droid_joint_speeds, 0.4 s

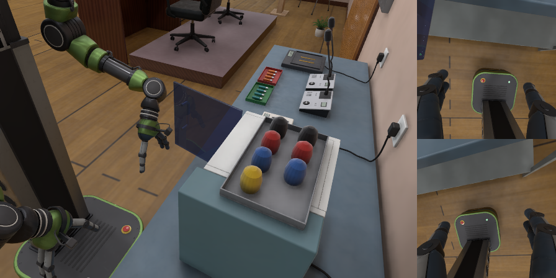R joints 25 -14 86 46 -87 58, 347 -235 804, 13 11 -99, -7 -99 -12, 126, tips 0 -75 146, 12 73 147, -12 73 147. L joints 6 -19 90 46 -75 67, 337 159 804, 14 -7 -99, 0 -100 7, 126, tips 0 75 145, 12 -74 147, -12 -74 147. Torso joints 791. Camera 769 -449 1481, -27 73 -63, 92 39 6

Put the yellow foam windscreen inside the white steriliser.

[-0.18, -0.02, 0.30, 0.08, -0.04, 0.13, 0.23, 0.000, 0.043, -0.001, 0.000, -0.044, -0.001, 0.000, -0.044, -0.001, 0.00, -0.01, 0.01, 0.00, 0.00, 0.00, 0.00, 0.000, 0.000, 0.000, 0.000, 0.000, 0.000, 0.000, 0.000, 0.000, 0.000]
